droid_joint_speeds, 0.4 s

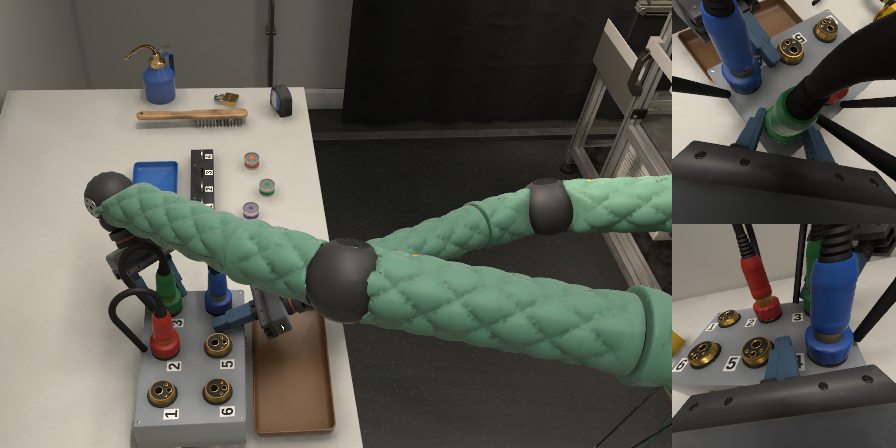R joints 63 -21 -81 61 -155 27 36, 737 648 93, 42 84 -33, 90 -45 0, 0. L joints 96 43 -128 39 -64 114 175, 835 692 104, -65 -5 -75, -7 100 0, 48. Torso joints 646. Camera 45 1106 1183, 49 -51 -71, -67 -74 8

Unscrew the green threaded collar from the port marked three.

[0.00, 0.00, 0.00, 0.00, 0.00, 0.00, 0.00, 1.00, 0.00, 0.00, 0.00, 0.01, -0.01, 0.00, -0.02, 0.46, 0.000]
